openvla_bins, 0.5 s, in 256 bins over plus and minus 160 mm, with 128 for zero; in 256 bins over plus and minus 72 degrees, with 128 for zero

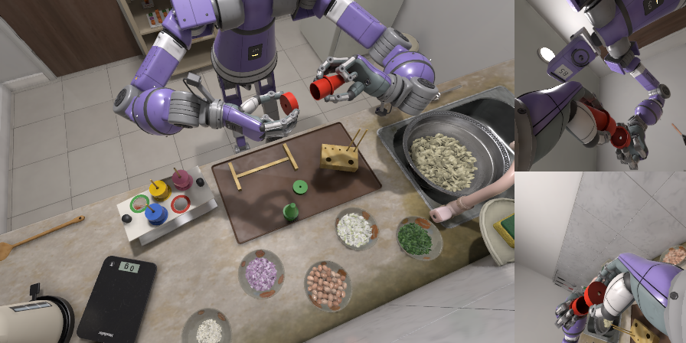R 62 -143 575, 87 -45 20, 49 82 -30, 42, tips 15 18 124, 24 75 125, 6 75 125, -10 43 56. L 154 -191 598, -89 41 -19, 42 91 -1, 33, tips 15 -22 124, 23 -70 125, 6 -71 125, -10 -43 56. Base. Camera 855, -2 -44 -90

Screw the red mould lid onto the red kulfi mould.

128 128 128 128 128 128 73 128 128 128 128 128 128 128 128 128 128 128 128 114 135 126 156 114 135 49 126 128 128 128 128 128 128 128 128 128 128 128 128 128 128
